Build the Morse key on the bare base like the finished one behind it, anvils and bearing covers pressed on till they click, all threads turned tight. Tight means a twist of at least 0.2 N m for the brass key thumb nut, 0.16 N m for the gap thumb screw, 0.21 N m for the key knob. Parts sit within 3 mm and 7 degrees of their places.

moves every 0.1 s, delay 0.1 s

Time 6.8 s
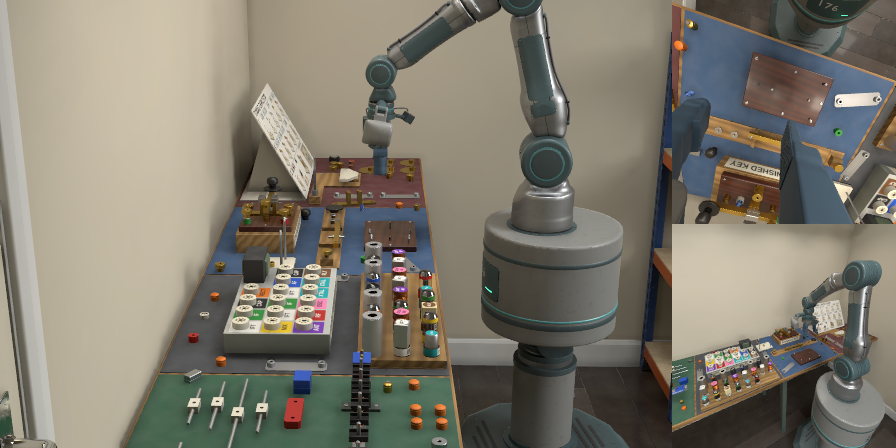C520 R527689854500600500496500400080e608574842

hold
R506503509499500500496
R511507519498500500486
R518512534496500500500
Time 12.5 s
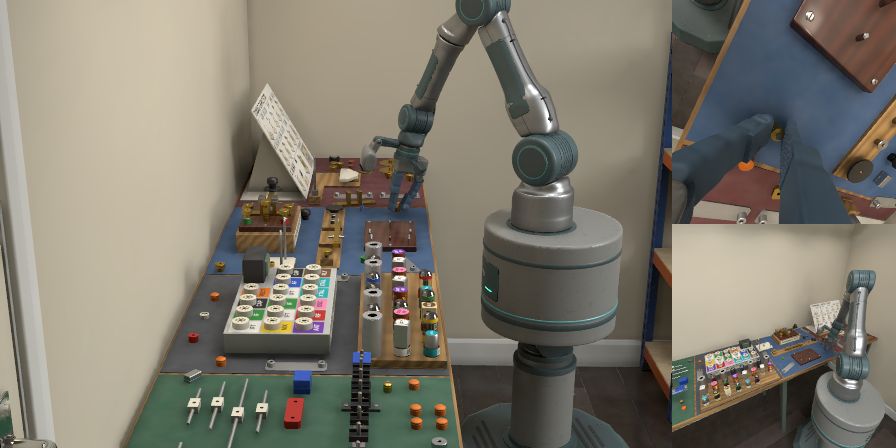C520 R539727903478597495405477478015e593584871

R491477448500481500500
R490491440499478500500
R490500442499479500500
R492502451499482500500
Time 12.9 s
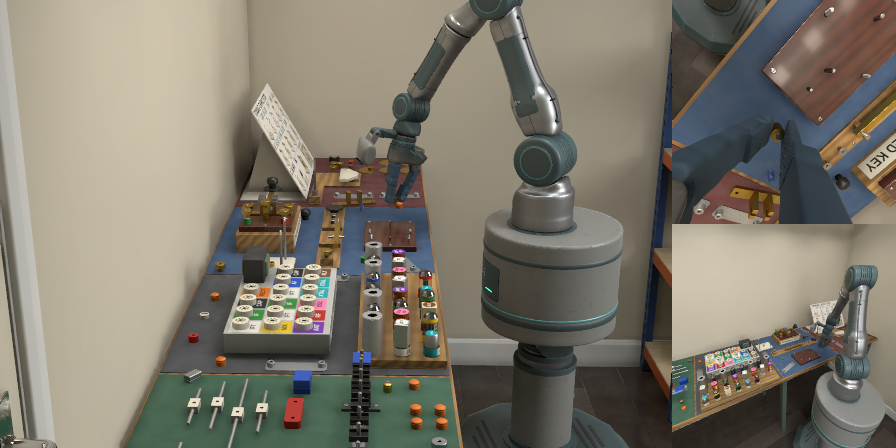C520 R535718881481598490415478452015e597579857

R496507468499488501500
R498511485
R500509495499498500500
hold
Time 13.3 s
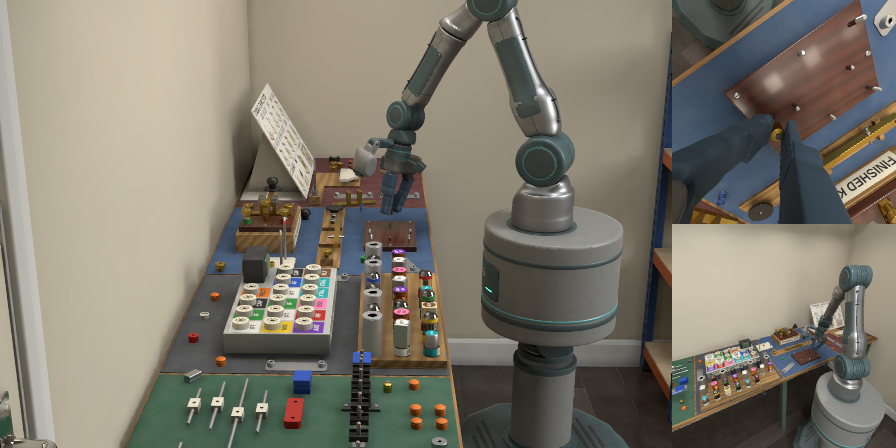C520 R533722870482597487423477441015e593580855

R501499499500500500500
hold
hold
R501501500
R502503501500501500500
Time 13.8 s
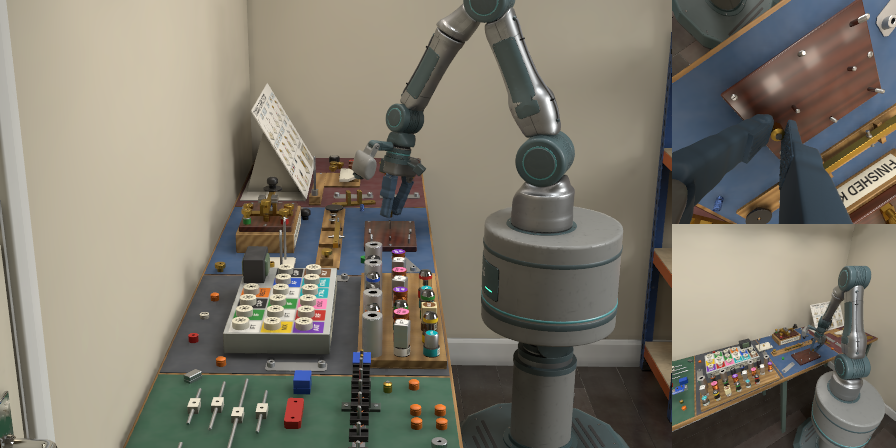C520 R533722869482597486423477440015e593580856

R502504501
R501504500
R501504499
R501504499
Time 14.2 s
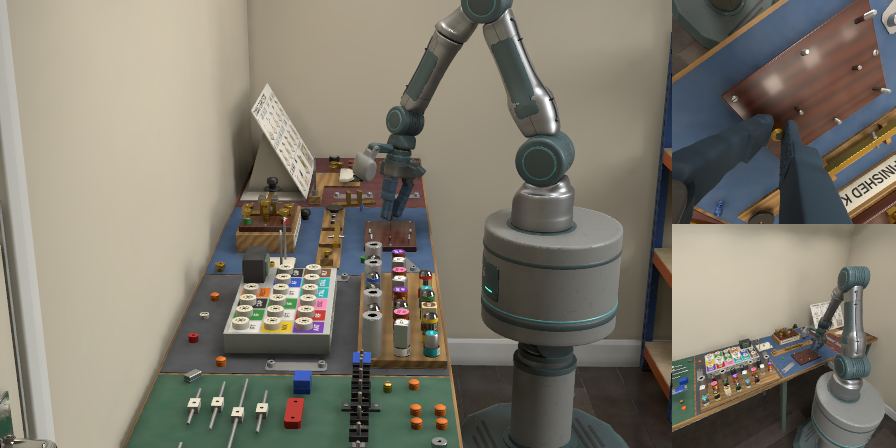C520 R533724870482597486422478441015e591581857

R501504499
R501503500
hold
R501500499
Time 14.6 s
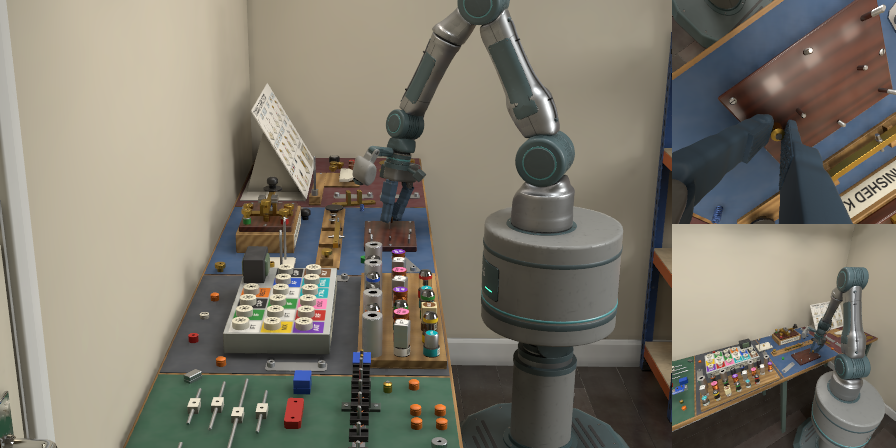C520 R533726870482597486422478441015e590581857

hold
hold
R501501500
R501503500
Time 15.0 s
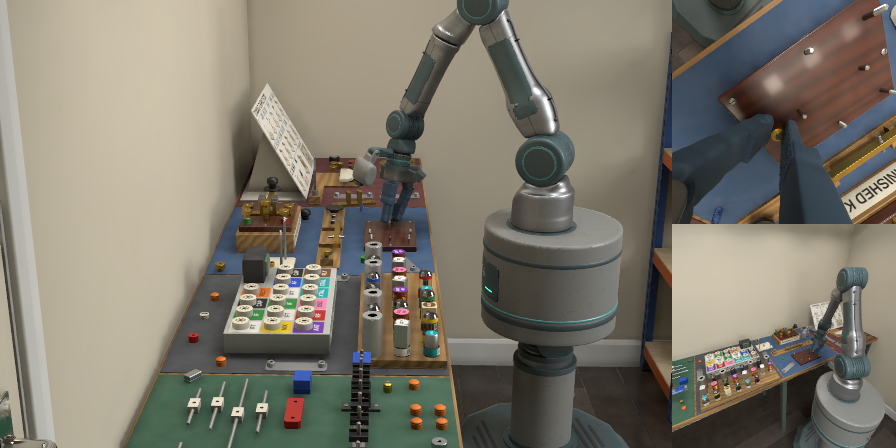C520 R533726870482597486422478441015e589582857

R501504499
R501505499
R501506499
R501507499
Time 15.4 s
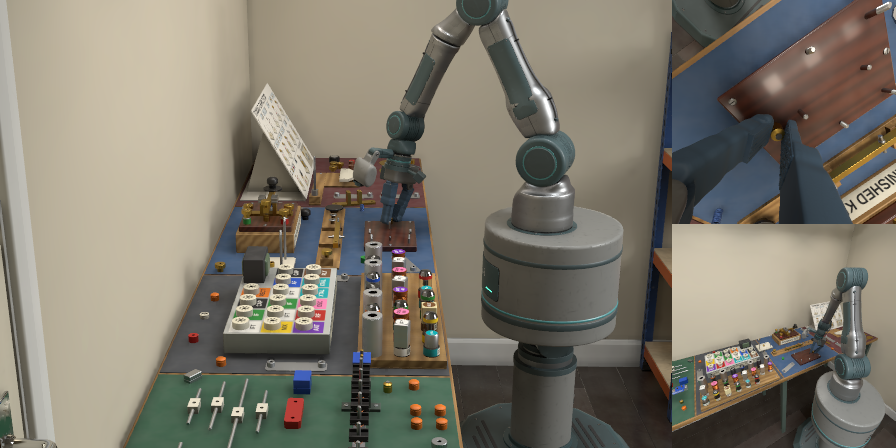C520 R533727870482597487422478441015e589582858

hold
hold
R501504499
R501501499
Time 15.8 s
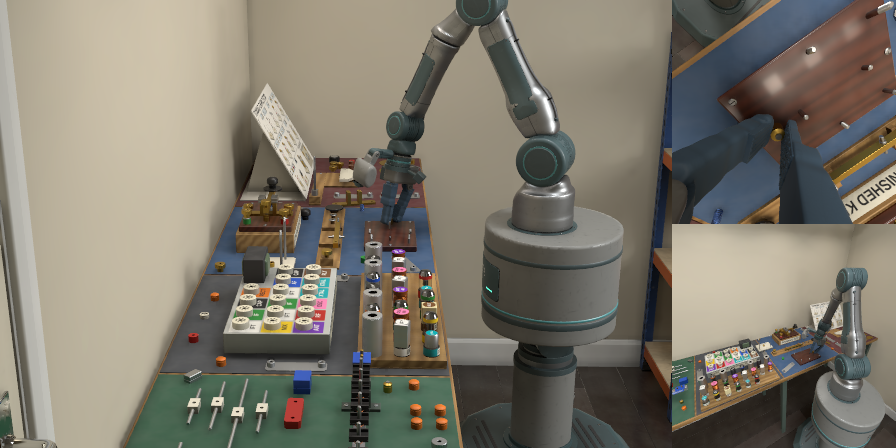C520 R533727870482597487422478441015e588582858

R501500499
R501498499
hold
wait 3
R501498499500500501510
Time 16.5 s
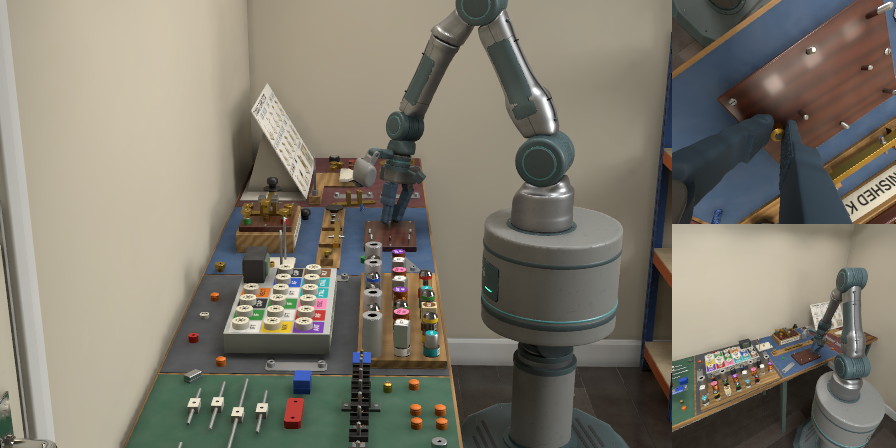C520 R533727870482598487422478441015e589582858

R501498499500500501508
hold
hold
R500498499
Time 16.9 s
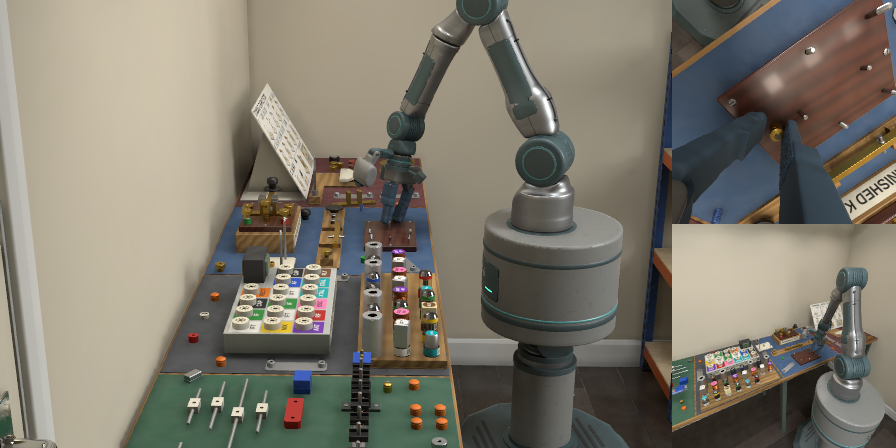C520 R533727870482597487423477441023e589582858

hold
R499492498
R500483498
R501473489500496500500
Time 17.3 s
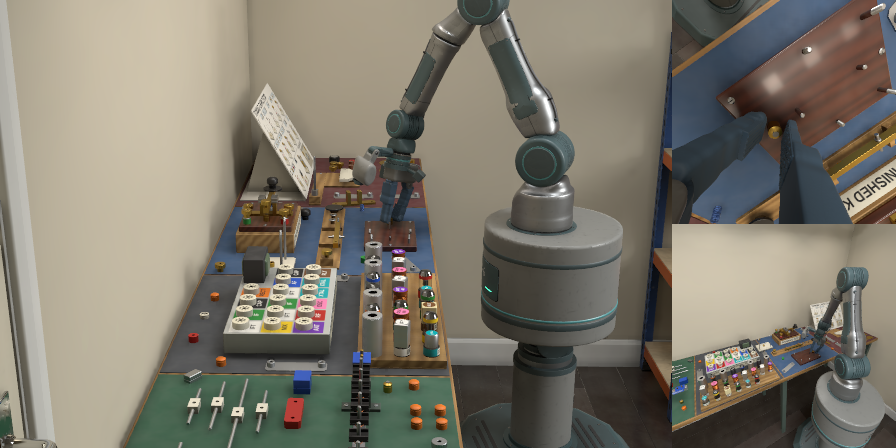C520 R532724869482597487423477441023e592580856

R501465474500490500500
R501464457500483500500
R501470444500478500500
R501476437499476500503
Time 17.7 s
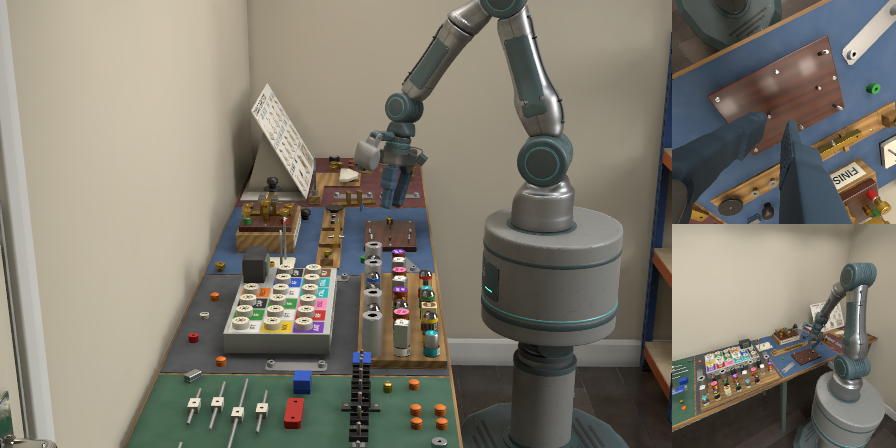C520 R532710854485597484437478425023e603576846

R500478435499475499500
R500478436499474500500
R501477436499474500500
R502478439498476500500
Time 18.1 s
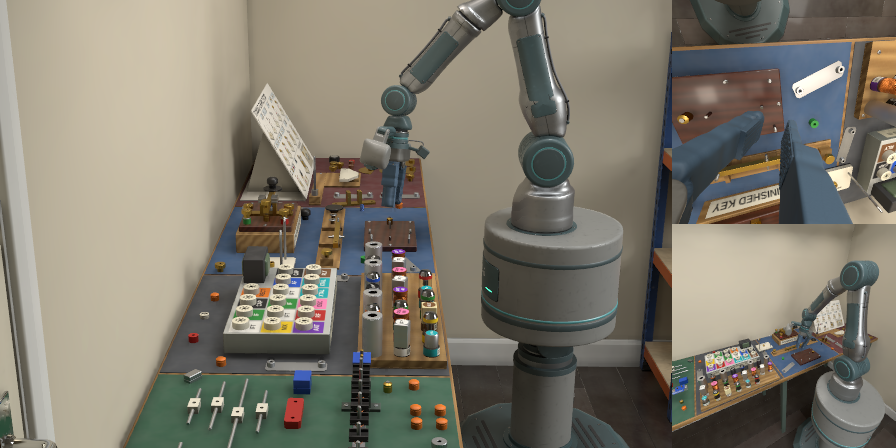C520 R532701827492598480468478408026e608574839

R501481445498478500500
R500485456498482500500
R500489469499488500500
R501493483499493500500
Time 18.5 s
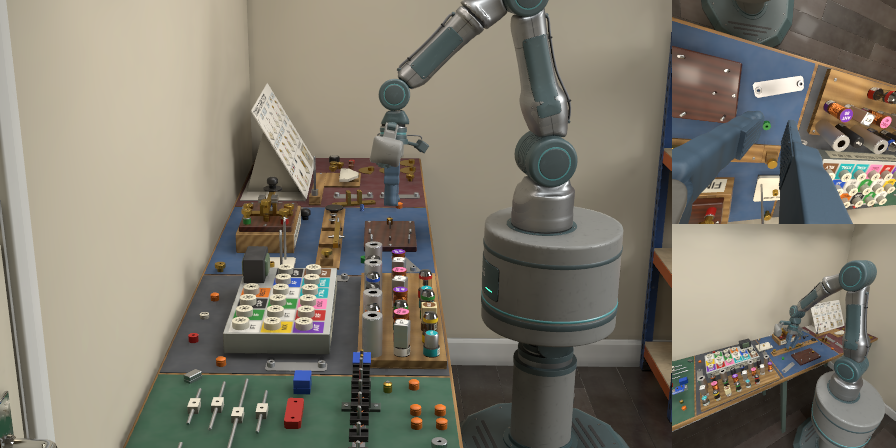C520 R532695808498598478493478403026e608574836

R501497493
hold
hold
hold
